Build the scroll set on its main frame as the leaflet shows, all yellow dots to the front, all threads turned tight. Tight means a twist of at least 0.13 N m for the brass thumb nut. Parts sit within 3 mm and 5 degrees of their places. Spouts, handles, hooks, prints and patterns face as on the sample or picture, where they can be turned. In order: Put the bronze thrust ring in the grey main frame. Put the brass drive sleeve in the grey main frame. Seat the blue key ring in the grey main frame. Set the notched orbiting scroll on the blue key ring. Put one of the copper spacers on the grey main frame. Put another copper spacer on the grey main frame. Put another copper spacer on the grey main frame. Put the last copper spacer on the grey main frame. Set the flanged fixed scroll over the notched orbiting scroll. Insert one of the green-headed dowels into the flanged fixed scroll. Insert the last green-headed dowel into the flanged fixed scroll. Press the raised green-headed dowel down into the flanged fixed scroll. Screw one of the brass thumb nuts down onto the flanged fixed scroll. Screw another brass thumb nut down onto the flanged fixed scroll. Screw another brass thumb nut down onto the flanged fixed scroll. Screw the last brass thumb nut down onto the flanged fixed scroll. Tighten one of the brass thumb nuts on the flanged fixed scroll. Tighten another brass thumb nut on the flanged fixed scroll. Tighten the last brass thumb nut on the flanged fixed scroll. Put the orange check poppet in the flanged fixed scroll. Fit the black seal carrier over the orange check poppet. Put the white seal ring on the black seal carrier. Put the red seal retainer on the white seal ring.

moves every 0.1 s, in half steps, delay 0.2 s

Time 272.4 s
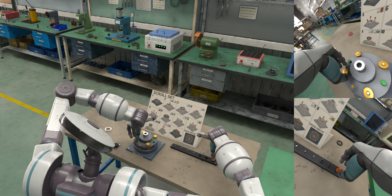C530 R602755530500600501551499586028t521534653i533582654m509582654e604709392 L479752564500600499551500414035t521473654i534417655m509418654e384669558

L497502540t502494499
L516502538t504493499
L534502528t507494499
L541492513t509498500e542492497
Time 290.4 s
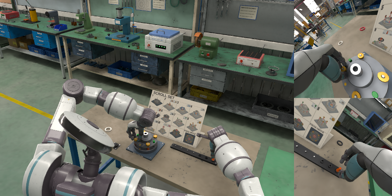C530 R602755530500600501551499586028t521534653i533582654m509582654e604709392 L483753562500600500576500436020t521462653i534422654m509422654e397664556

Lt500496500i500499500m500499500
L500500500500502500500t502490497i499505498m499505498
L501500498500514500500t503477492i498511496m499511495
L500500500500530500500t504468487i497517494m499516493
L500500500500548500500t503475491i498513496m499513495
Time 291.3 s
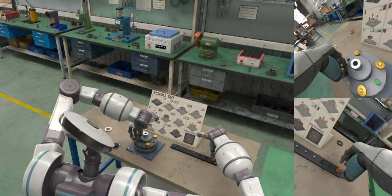C530 R602755530500600501551499586028t521534653i533582654m509582654e604709392 L482753562499600499553500415012t525459653i534425654m508427654e390663556

L503498502501562498500t495469487
L504498500501540498500m500510495
Lt493469487
L506498501
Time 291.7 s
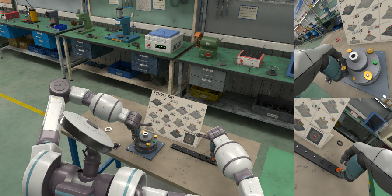C530 R602755530500600501551499586028t521534653i533582654m509582654e604709392 L482753562499600500510500400011t529458653i534425654m508429653e377664556

Lt491470487m500509495
hold
Lt495484495i498510497m500505498
L502496501t501500500i500501500m500501500
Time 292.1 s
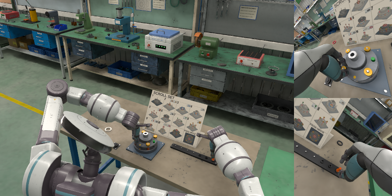C530 R602755530500600501551499586028t521534653i533582654m509582654e604709392 L482753562500600500503500400011t529458652i534425655m508429653e374664556

L501496503498500499500t500501500i500499500m500499500
L502498501
Lt499500499i500499499m500499499
Lt499500500i500499500m500499500
Lt498504500i500495500m500495500
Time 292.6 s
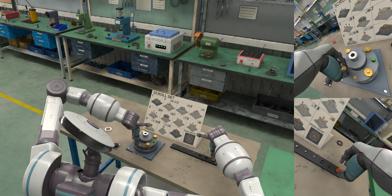C530 R602755530500600501551499586028t521534653i533582654m509582654e604709392 L482753562500600499503499400016t530461653i535422654m508427653e374664556

Lt494506500i499494500m501491500
L500494500t493506500i499496500m502489501
L500480500t494503500m501494501
L502460504m500499501e496492495
L511444509500496500500i500501500m500501500e496504502
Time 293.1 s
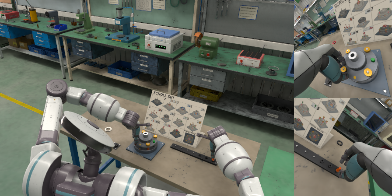C530 R602755530500600501551499586028t521534653i533582654m509582654e604709392 L482751562500600499503499400030t523467653i534417655m509416654e373664556

L526442523500490500500m500501500e517504503
L545452542500484500500e544496501
L564466549499480502500e572486497
L581478545502476501500
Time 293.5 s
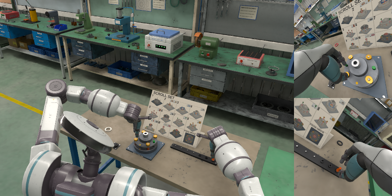C530 R602755530500600501551499586028t521534653i533582654m509582654e604709392 L485741565501600499508499400029t522467653i534418655m509417654e374664556

L589490524502474501500
L594500499502474501500
L588516483500476500500e613506487
L569536479503482499500
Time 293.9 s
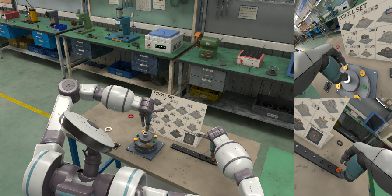C530 R602755530500600501551499586028t521534653i533582654m509582654e604709392 L504737572500600498527499404029t522467653i534418655m509418654e397663555

L543554484503488499500
L521564492
L506558499
L500542500
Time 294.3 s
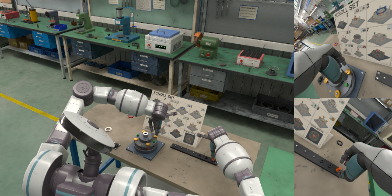C530 R602755530500600501551499586028t521534653i533582654m509582654e604709392 L514746569500600499536500407029t522467653i534418655m509418654e412668555

L500522500
hold
L498502499
Le499492497
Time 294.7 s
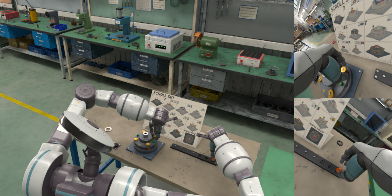C530 R602755530500600501551499586028t521534653i533582654m509582654e604709392 L514753569500600500535500407029t522467653i534418655m509418654e413671556

hold
hold
L500502500500498500500i500502500m500501500
Lt499496500i500505500m500505500
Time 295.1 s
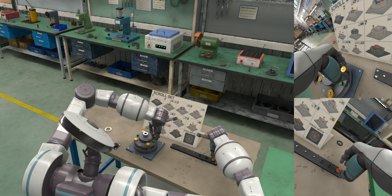C530 R602755530500600501551499586028t521534653i533582654m509582654e604709392 L514752569500600500535500407029t522467653i534418655m509418654e413670556

L500502500i500505500
Li500505500m500505500
Lt500497500i500505500m500505500
Lt500497500i500505500m500505500
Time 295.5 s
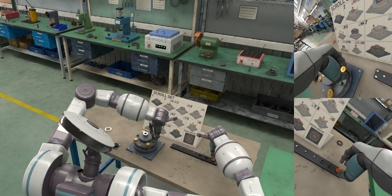C530 R602755530500600501551499586028t521534653i533582654m509582654e604709392 L514753569500600500536500407020t521463653i534424655m509423654e413671556

Li500501500m500499500
L501500498500502500500t500495499i499504499m500503499
L501500498500514500500t502482495i498510497m499509496
L500500500500532500500t503471489i497516494m499516493
L500500500500552500500t504469488i497518493m499517492e452498510
L500500500500566500500t502468487i497519492m499517492
